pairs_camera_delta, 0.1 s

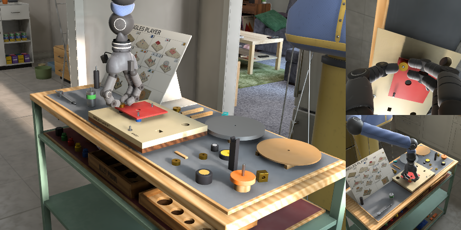R -167 -34 1359, -4 94 34, 63 -24 73, 19, tips 0 -22 159, 15 20 160, -15 20 160. Base. Camera 500, 3 -94 -33

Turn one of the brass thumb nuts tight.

position x=+0 y=+0 z=+0 rotation rx=+1.1 ry=-23.0 rz=-8.3 grip=-1 thumb thumb_x=+0 thumb_y=+1 thumb_z=-1 index index_x=+0 index_y=+0 index_z=+0 middle middle_x=+0 middle_y=+0 middle_z=+0 | base forward=+0 left=+0 turn_left=+0.0
